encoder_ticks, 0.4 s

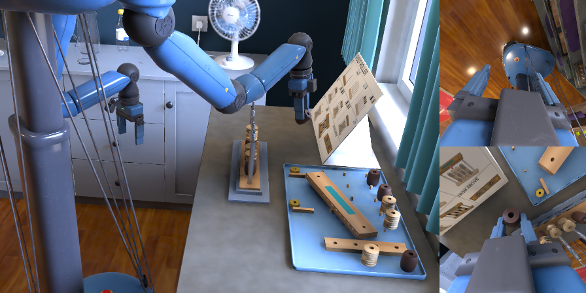R joints -8 41 72 -9 -110 70, 665 -169 167, 7 -14 -99, -91 -42 -1, 34. L joints 6 -29 132 0 -103 0, 256 233 24, 0 0 -100, 10 -100 0, 94. Torso joints 703. Base. Camera -476 -1188 832, 55 69 -47, 80 -60 4
1961,2516,2865,1946,800,2841,34,2116,1722,3548,2051,874,2045,94,703,0,0,2048

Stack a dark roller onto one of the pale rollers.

1865,2372,3122,1762,770,2734,0,2116,1722,3549,2051,875,2045,94,703,0,0,2048
